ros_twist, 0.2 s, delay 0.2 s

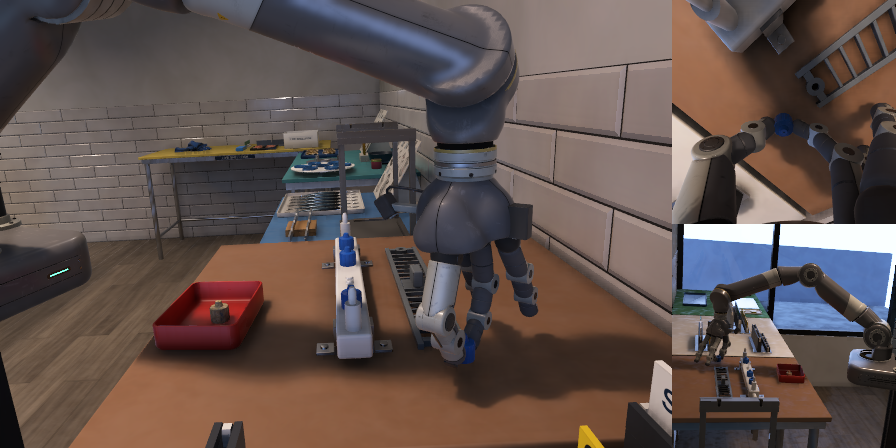R 748 96 41, 1 1 -100, 34 94 1, 18, tips 0 -22 174, 30 110 168, 0 19 177, -30 110 168. Camera 799 -387 296, -36 90 -25, 93 35 -5

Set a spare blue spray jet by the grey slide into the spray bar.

twist: {linear: {x: -0.113, y: 0.075, z: 0.056}, angular: {x: 0.71, y: -0.15, z: 1.44}}
gripper: {position: 0.003}
thumb: {thumb_x: 0.000, thumb_y: 0.000, thumb_z: 0.000}
index: {index_x: 0.000, index_y: -0.019, index_z: 0.009}
middle: {middle_x: 0.000, middle_y: 0.000, middle_z: 0.000}
ring: {ring_x: 0.000, ring_y: -0.019, ring_z: 0.009}
